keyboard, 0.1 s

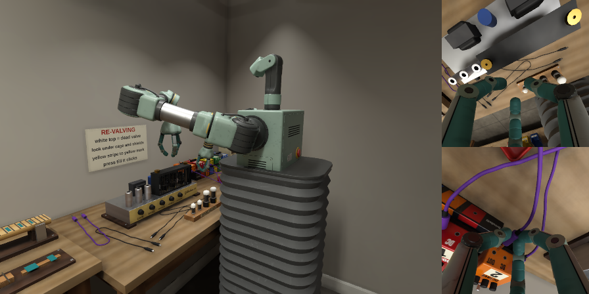R -111 396 1421, -22 97 11, -43 0 -90, 7, tips 0 -15 145, 8 9 143, -2 8 142. L -226 217 1061, 0 100 0, 52 0 86, 31, tips 0 24 147, 20 -12 146, -20 -12 146. Base. Camera 482, 0 17 98, 100 -1 0

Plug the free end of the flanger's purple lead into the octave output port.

R> a4 w3 z11
